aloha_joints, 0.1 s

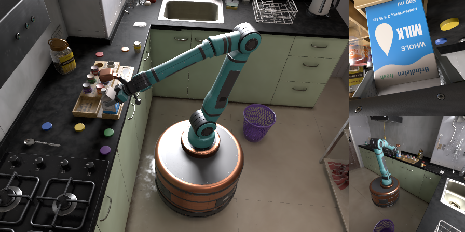R joints -117 -21 131 -46 26 57, -113 500 928, -5 80 -60, -100 -7 -1, 70. Base. Camera -1121 21 1953, 68 9 -73, 15 -99 2
[-2.039, -0.366, 2.292, -0.801, 0.458, 0.992, 0.63, 0.000, 0.000, 0.000]

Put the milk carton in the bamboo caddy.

[-2.040, -0.356, 2.321, -0.862, 0.432, 1.059, 0.60, 0.000, 0.000, 0.000]
